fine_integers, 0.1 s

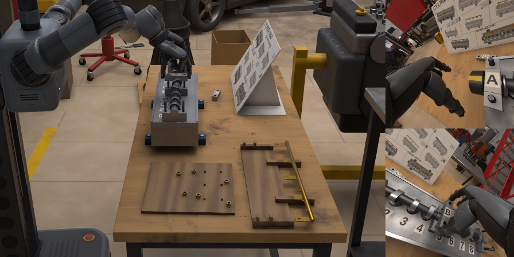R 525 30 195, -1 0 -100, 98 -20 -1, 50, tips 17 1 124, 28 92 126, 6 45 63, -14 42 57. L 540 340 145, -1 0 -100, -83 -56 0, 69, tips 17 13 122, 29 -101 125, 6 -44 75, -13 -40 66. Base. Camera 416 -1727 865, 9 89 -45, 100 -9 0
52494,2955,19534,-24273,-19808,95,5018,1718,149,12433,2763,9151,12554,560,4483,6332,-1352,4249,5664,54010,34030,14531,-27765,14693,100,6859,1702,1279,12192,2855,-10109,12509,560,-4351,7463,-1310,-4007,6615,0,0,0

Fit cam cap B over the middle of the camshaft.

52449,2980,19578,-24264,-19822,83,3467,1818,2049,12433,2566,7179,12550,560,4491,6334,-1331,4174,5735,53995,34012,14545,-27765,14694,100,6871,1720,1245,12210,2904,-10488,12364,560,-4353,7474,-1333,-4043,6613,-3,0,2
